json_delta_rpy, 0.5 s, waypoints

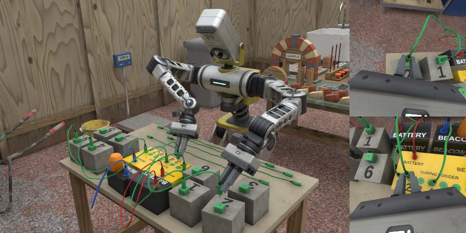R 518 110 121, 66 25 -71, 35 -94 0, 13. L 677 446 181, 68 -18 -71, -25 -97 0, 13. Base. Camera 1355 965 724, -65 -67 -35, -70 71 -5

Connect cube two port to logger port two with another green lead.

{"right": {"position": {"x": 1.0, "y": -1.9, "z": -21.3}, "rotation": {"roll": 0.0, "pitch": 0.0, "yaw": -0.5}, "grip": 0.00}, "left": {"position": {"x": -0.8, "y": -0.8, "z": -21.2}, "rotation": {"roll": -0.5, "pitch": -0.2, "yaw": -0.4}, "grip": 0.00}}
